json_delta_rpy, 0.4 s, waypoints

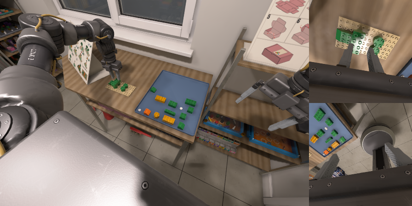R 468 -130 286, -5 21 -98, -32 -93 -18, 110. L 525 573 85, 0 0 -100, 15 -99 0, 33. Camera 114 39 619, 53 31 -79, 51 -86 0

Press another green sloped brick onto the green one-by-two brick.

{"right": {"position": {"x": 0.2, "y": -0.9, "z": -0.4}}, "left": {"position": {"x": 34.1, "y": -91.0, "z": 11.9}, "rotation": {"roll": 0.0, "pitch": -0.1, "yaw": 24.9}, "grip": 0.35}}
